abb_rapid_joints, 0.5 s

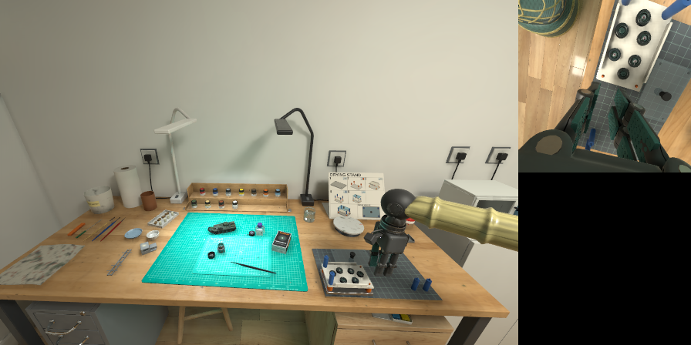R joints 150 80 30 120 -82 -85 -44, 562 -483 116, -2 1 -100, 98 -20 -2, 25. Torso joints 520. Base. Camera 142 -16 646, 91 -15 -38, -16 -99 0
MoveAbsJ [149.6,79.7,29.7,120.3,-82.0,-85.2,-43.7], vmax, fine, tool0;
g_MoveTo 25.3;
Set_torso [520.4];
Set_base [0.0,0.0,0.0];

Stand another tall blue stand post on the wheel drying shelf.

MoveAbsJ [150.0,93.2,34.2,113.4,-90.6,-95.7,-57.5], vmax, fine, tool0;
Set_base [-0.1,0.0,0.0];
